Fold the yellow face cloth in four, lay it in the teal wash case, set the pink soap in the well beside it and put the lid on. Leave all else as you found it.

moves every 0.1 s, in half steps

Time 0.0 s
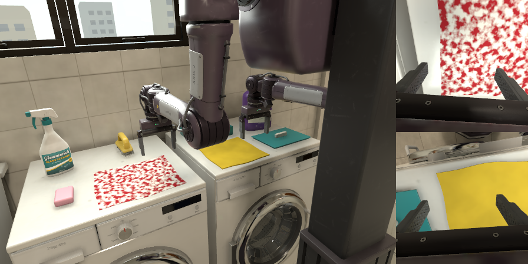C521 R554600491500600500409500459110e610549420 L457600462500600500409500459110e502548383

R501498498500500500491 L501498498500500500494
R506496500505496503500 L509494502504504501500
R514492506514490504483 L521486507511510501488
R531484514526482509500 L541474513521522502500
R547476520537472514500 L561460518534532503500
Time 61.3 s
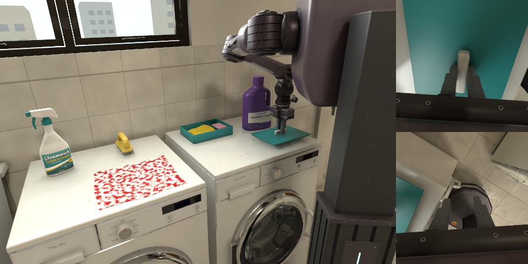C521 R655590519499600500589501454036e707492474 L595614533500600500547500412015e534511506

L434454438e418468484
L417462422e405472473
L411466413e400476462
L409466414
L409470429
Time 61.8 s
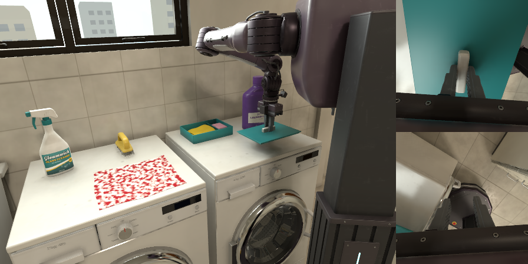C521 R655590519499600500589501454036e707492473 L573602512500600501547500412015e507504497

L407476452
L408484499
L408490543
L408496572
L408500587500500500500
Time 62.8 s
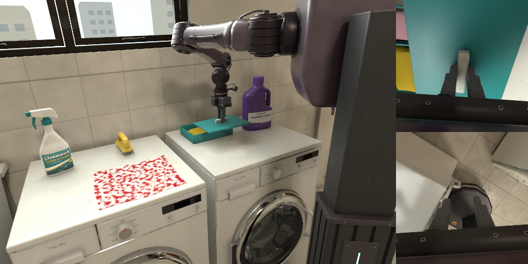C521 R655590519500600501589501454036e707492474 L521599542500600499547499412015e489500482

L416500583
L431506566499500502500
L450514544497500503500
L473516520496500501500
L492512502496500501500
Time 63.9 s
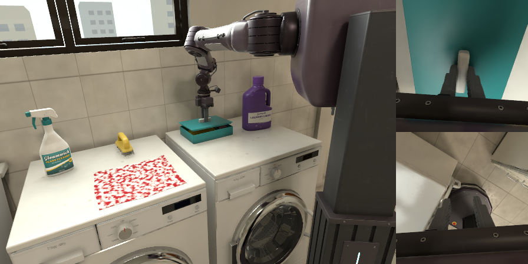C521 R655590519500600501589501454036e707492474 L503603558500600496547496412015e500503492

L503496497
L505496496
hold
hold
L503500497
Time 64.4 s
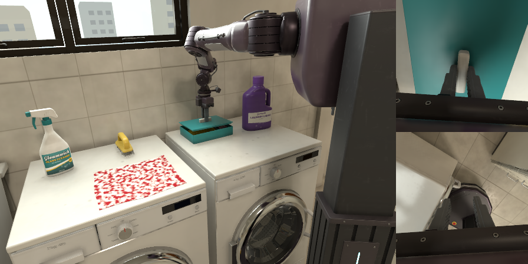C521 R655590519500600501589501454036e707492474 L504603558500600496547496412015e500503492

L503506497
L501510498
L502510499
L503506503501502502500
L506502505
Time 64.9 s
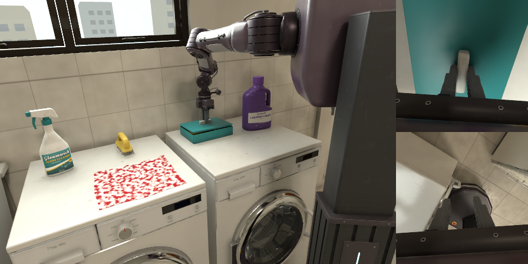C521 R655590519500600501589501454036e707492474 L504606559499600496546497411015e501505493

L506500505
L504500505
L502502501502500499500
L504504499504500499500
L503506497504500499500
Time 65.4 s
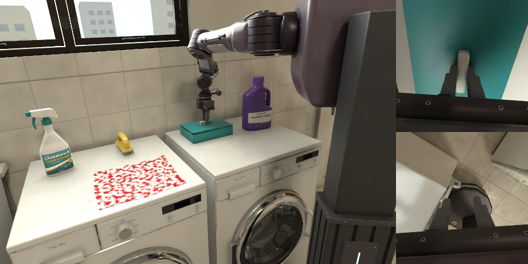C521 R655590519500600501589501454036e707492474 L504608560499600497546498411015e503506494

L501506498504500499500
L501506498504500499500
L501504498
L501504498
L501502498500500500500
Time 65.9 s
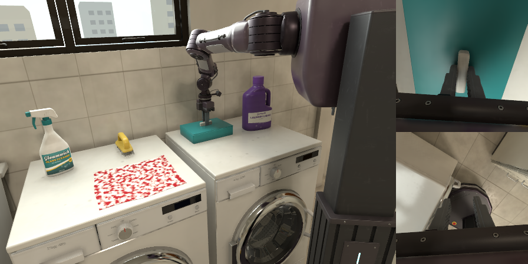C521 R655590519500600501589501454036e707492474 L504609560500600500546500411015e501506493

hold
hold
L501498498
hold
hold
hold
L501496498
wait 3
L501498498500500500521
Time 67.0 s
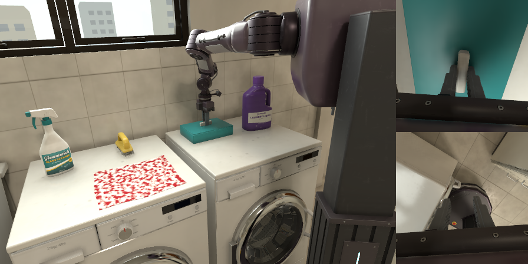C521 R655590519500600501589501454036e707492474 L504609560500600499546499411015e501506492

hold
hold
hold
hold
hold
hold
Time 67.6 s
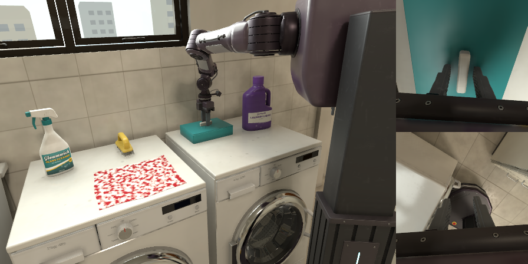C521 R655590519500600500589501454036e707492474 L504609560500600499546500411036e501506493

L503492495
L503486495
L503470495
L505450494
L511440482
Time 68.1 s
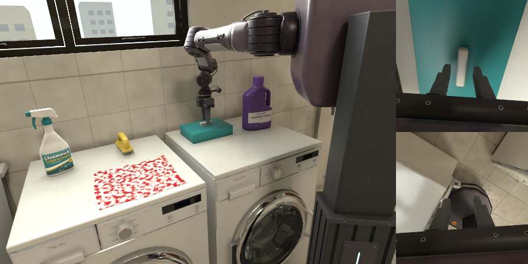C521 R655590519500600500589501454036e707492474 L505603560500600500546500411036e499503491

L517444464
L526454445
L536464429
L540472424
L539476426
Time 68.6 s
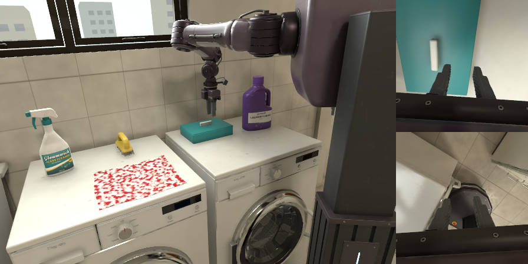C521 R655590519500600501589501454036e707492474 L512591544500600500546500411036e487498479

L531480443
L520488461
L510494478
L505496490
hold
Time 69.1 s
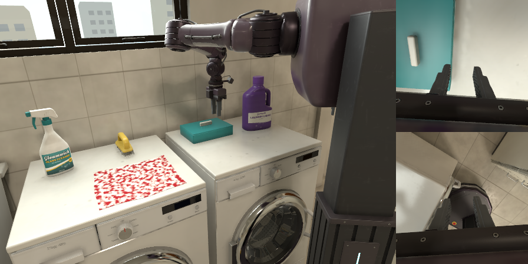C521 R655590519500600500589501454036e707492474 L517588535500600500546500411036e483498474

hold
hold
hold
hold
hold
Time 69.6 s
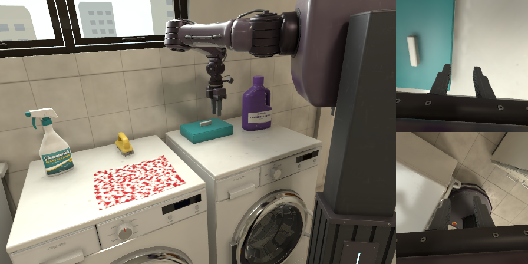C521 R655590519500600501589501454036e707492474 L517588535500600499546499411036e483498474

hold
hold
hold
hold
hold
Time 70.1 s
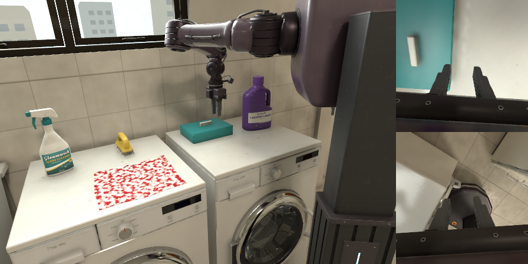C521 R655590519500600501589501454036e707492474 L517588535500600499546499411036e483498474

done
